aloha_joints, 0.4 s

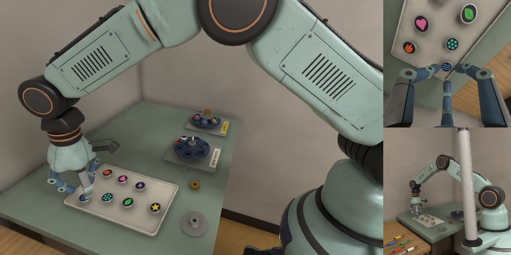R joints -23 45 71 -4 56 -79, 550 246 59, 0 0 -100, -24 97 0, 36, tips 0 -26 146, 22 13 146, -23 13 146. Torso joints 269. Base. Camera 171 424 456, 38 -77 -51, -88 -47 7
[-0.410, 0.784, 1.247, -0.069, 0.981, -1.372, 0.25, 0.000, -0.026, 0.146, 0.022, 0.013, 0.146, -0.023, 0.013, 0.146, 0.269, 0.000, 0.000, 0.000]

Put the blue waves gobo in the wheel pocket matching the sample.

[-0.412, 0.803, 1.247, -0.065, 0.957, -1.365, 0.25, 0.000, -0.026, 0.146, 0.023, 0.013, 0.146, -0.023, 0.013, 0.146, 0.269, 0.000, 0.000, 0.000]
